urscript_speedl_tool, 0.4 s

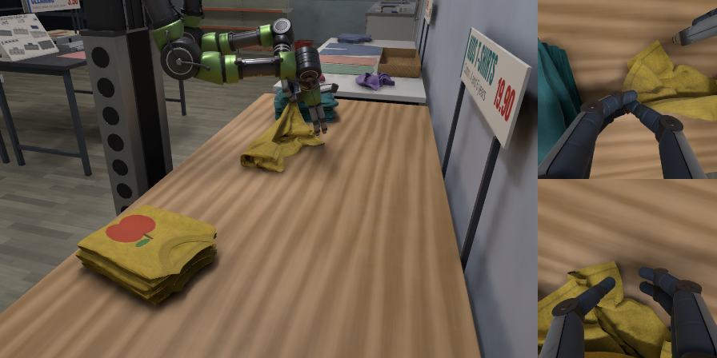R 163 427 1220, 27 96 6, 9 3 -100, 32, tips 0 -25 145, 12 24 147, -12 24 147. L 87 378 1385, 29 94 -20, -43 -5 -90, 0, tips 0 4 144, 12 4 144, -12 -6 146. Base. Camera 504, 0 45 89, 100 0 0

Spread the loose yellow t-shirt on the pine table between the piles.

speedl(in_tool([-0.010, -0.036, 0.041, 0.08, -0.31, -0.26]), a=5) # right
rq_move(191) # right
set_thumb([0.000, 0.000, 0.000]) # right
set_index([0.000, 0.000, 0.000]) # right
set_middle([0.000, 0.000, 0.000]) # right
speedl(in_tool([0.000, 0.000, 0.000, 0.00, 0.00, 0.00]), a=5) # left
rq_move(255) # left
set_thumb([0.000, 0.000, 0.000]) # left
set_index([0.000, 0.000, 0.000]) # left
set_middle([0.000, 0.000, 0.000]) # left
set_base([0.000, 0.000, 0.000])
